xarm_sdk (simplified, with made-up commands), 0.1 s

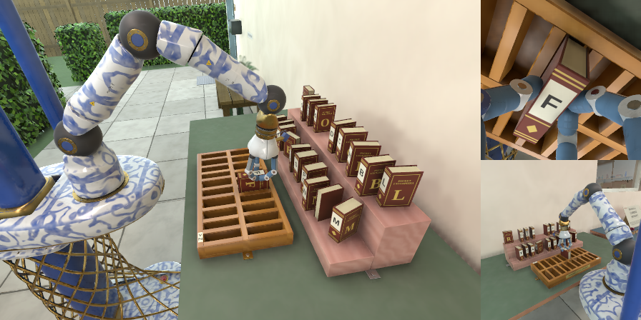R 542 -42 956, -15 7 -99, 0 -100 -7, 18, tips 0 -25 146, 6 11 141, -7 11 141. Base. Camera 430 -666 1430, 8 83 -55, 99 -14 -7
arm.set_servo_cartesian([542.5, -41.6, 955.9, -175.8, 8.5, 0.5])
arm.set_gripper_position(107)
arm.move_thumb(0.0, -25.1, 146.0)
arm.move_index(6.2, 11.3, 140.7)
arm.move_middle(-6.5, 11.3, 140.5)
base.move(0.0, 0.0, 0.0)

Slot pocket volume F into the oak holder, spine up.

arm.set_servo_cartesian([542.6, -41.5, 936.7, -175.8, 8.5, 0.5])
arm.set_gripper_position(19)
arm.move_thumb(0.0, -13.6, 141.5)
arm.move_index(0.7, 4.8, 136.7)
arm.move_middle(-1.0, 4.8, 136.5)
base.move(-0.1, 0.0, 0.0)
